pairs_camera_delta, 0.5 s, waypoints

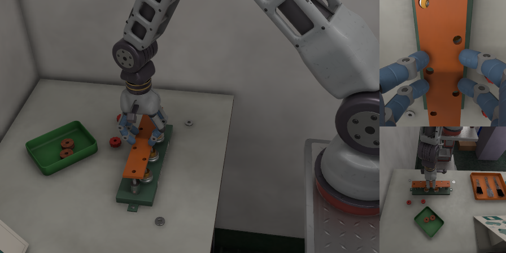R -114 22 1279, 2 75 66, -99 -8 12, 31, tips 18 -22 145, 18 25 146, -18 25 146, -18 -24 145. Base. Camera 972, -2 -74 -67

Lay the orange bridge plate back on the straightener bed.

position x=+0 y=+3 z=+3 rotation rx=+0.1 ry=+0.1 rz=-0.1 grip=-15 thumb thumb_x=+0 thumb_y=+30 thumb_z=-15 index index_x=+0 index_y=-46 index_z=-26 middle middle_x=+0 middle_y=-46 middle_z=-26 ring ring_x=+0 ring_y=+44 ring_z=-25 | base forward=+0 left=+0 turn_left=+0.0
